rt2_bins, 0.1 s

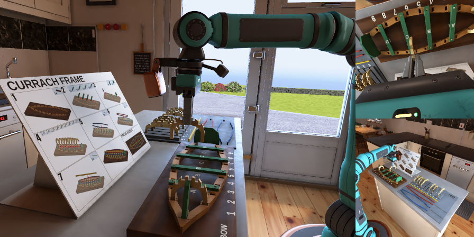R 642 206 157, 0 0 -100, 5 100 0, 5. Camera 573 828 309, 15 -96 -23, -99 -16 3

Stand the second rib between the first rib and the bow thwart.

0 124 147 125 128 128 128 254
